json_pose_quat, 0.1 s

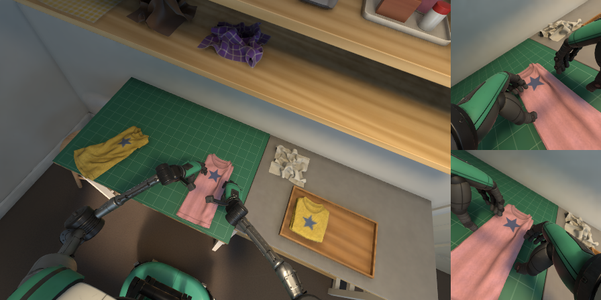R 573 -73 70, 0 26 -97, 100 9 2, 60, tips 15 9 124, 21 84 125, 4 85 125, -13 85 122, -27 88 109. L 595 51 72, -1 -27 -96, -98 21 -5, 59, tips 15 -10 125, 21 -84 126, 4 -84 125, -13 -85 122, -27 -86 109. Base. Camera 265 -93 1007, 48 9 -87, 38 -92 12
{"right": {"position": [0.573, -0.073, 0.070], "rotation": [0.089, -0.669, -0.732, -0.094], "gripper": 0.060, "thumb": [0.015, 0.009, 0.124], "index": [0.021, 0.084, 0.125], "middle": [0.004, 0.085, 0.125], "ring": [-0.013, 0.085, 0.122], "little": [-0.027, 0.088, 0.109]}, "left": {"position": [0.595, 0.051, 0.072], "rotation": [0.090, 0.621, -0.772, 0.105], "gripper": 0.059, "thumb": [0.015, -0.010, 0.125], "index": [0.021, -0.084, 0.126], "middle": [0.004, -0.084, 0.125], "ring": [-0.013, -0.085, 0.122], "little": [-0.027, -0.086, 0.109]}, "base": [0.000, 0.000, 0.000]}

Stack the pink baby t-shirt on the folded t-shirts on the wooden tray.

{"right": {"position": [0.583, -0.067, 0.060], "rotation": [0.089, -0.647, -0.750, -0.105], "gripper": 0.058, "thumb": [0.015, 0.011, 0.124], "index": [0.021, 0.083, 0.126], "middle": [0.004, 0.083, 0.125], "ring": [-0.013, 0.083, 0.122], "little": [-0.027, 0.086, 0.109]}, "left": {"position": [0.592, 0.044, 0.063], "rotation": [0.092, 0.627, -0.766, 0.111], "gripper": 0.058, "thumb": [0.015, -0.011, 0.125], "index": [0.021, -0.083, 0.126], "ring": [-0.013, -0.084, 0.122], "little": [-0.027, -0.087, 0.109]}}
